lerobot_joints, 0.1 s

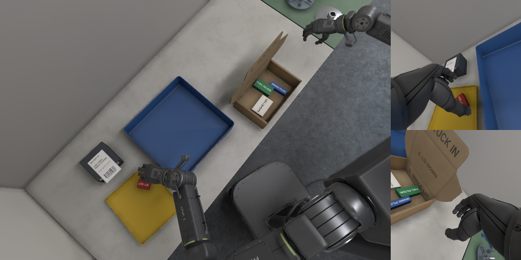R joints 35 58 -45 90 80 -46 -24, 550 -297 1033, 7 6 -100, 78 62 9, 36, tips 12 15 104, 17 63 105, 3 64 105, -10 63 102, -23 65 91. L joints -15 66 -11 103 12 -55 85, 432 502 966, 13 7 -99, -71 -69 -14, 68, tips 13 1 105, 18 -80 106, 4 -80 106, -11 -80 102, -23 -78 90. Torso joints 909. Base. Camera 254 440 1986, 22 -14 -96, -52 -85 1
{"right_j1.pos": 35.5, "right_j2.pos": 58.4, "right_j3.pos": -44.8, "right_j4.pos": 90.2, "right_j5.pos": 80.2, "right_j6.pos": -46.0, "right_j7.pos": -23.5, "right_grip.pos": 44, "right_thumb_x.pos": 12.3, "right_thumb_y.pos": 14.9, "right_thumb_z.pos": 104.1, "right_index_x.pos": 17.5, "right_index_y.pos": 63.1, "right_index_z.pos": 104.9, "right_middle_x.pos": 3.0, "right_middle_y.pos": 63.6, "right_middle_z.pos": 104.9, "right_ring_x.pos": -10.2, "right_ring_y.pos": 63.1, "right_ring_z.pos": 101.9, "right_little_x.pos": -22.8, "right_little_y.pos": 65.3, "right_little_z.pos": 91.2, "left_j1.pos": -15.0, "left_j2.pos": 66.0, "left_j3.pos": -11.0, "left_j4.pos": 103.0, "left_j5.pos": 11.7, "left_j6.pos": -54.9, "left_j7.pos": 84.8, "left_grip.pos": 85, "left_thumb_x.pos": 13.0, "left_thumb_y.pos": 1.1, "left_thumb_z.pos": 104.7, "left_index_x.pos": 17.7, "left_index_y.pos": -79.7, "left_index_z.pos": 105.7, "left_middle_x.pos": 3.6, "left_middle_y.pos": -80.0, "left_middle_z.pos": 105.6, "left_ring_x.pos": -10.9, "left_ring_y.pos": -80.0, "left_ring_z.pos": 102.1, "left_little_x.pos": -22.6, "left_little_y.pos": -78.1, "left_little_z.pos": 90.5, "t1.pos": 908.5, "forward.pos": 0.0, "left.pos": 0.0, "turn_left.pos": 0.0}

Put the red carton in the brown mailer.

{"right_j1.pos": 35.4, "right_j2.pos": 58.4, "right_j3.pos": -44.8, "right_j4.pos": 90.2, "right_j5.pos": 80.3, "right_j6.pos": -46.0, "right_j7.pos": -23.6, "right_grip.pos": 44, "right_thumb_x.pos": 12.2, "right_thumb_y.pos": 15.0, "right_thumb_z.pos": 104.1, "right_index_x.pos": 17.5, "right_index_y.pos": 63.4, "right_index_z.pos": 105.1, "right_middle_x.pos": 3.0, "right_middle_y.pos": 63.6, "right_middle_z.pos": 104.8, "right_ring_x.pos": -10.1, "right_ring_y.pos": 63.2, "right_ring_z.pos": 101.8, "right_little_x.pos": -22.9, "right_little_y.pos": 64.9, "right_little_z.pos": 91.2, "left_j1.pos": -2.6, "left_j2.pos": 64.3, "left_j3.pos": -18.2, "left_j4.pos": 89.2, "left_j5.pos": 20.9, "left_j6.pos": -58.3, "left_j7.pos": 71.4, "left_grip.pos": 84, "left_thumb_x.pos": 13.1, "left_thumb_y.pos": 1.1, "left_thumb_z.pos": 104.7, "left_index_x.pos": 17.6, "left_index_y.pos": -79.5, "left_index_z.pos": 105.6, "left_middle_x.pos": 3.7, "left_middle_y.pos": -80.1, "left_middle_z.pos": 105.6, "left_ring_x.pos": -10.8, "left_ring_y.pos": -80.2, "left_ring_z.pos": 102.1, "left_little_x.pos": -23.2, "left_little_y.pos": -80.3, "left_little_z.pos": 89.6, "t1.pos": 908.8, "forward.pos": 0.0, "left.pos": 0.1, "turn_left.pos": 0.0}
